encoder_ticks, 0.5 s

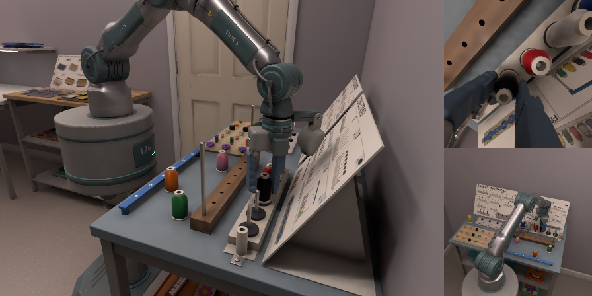R joints 21 54 75 0 51 45, 659 -240 65, 0 0 -100, 91 42 0, 37. Torso joints 236. Base. Camera 716 -834 395, -27 89 -37, 95 30 1
2285,2661,2898,2045,2629,2555,37,236,0,0,2048

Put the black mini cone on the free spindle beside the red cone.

2285,2662,2897,2045,2630,2555,52,236,0,0,2048
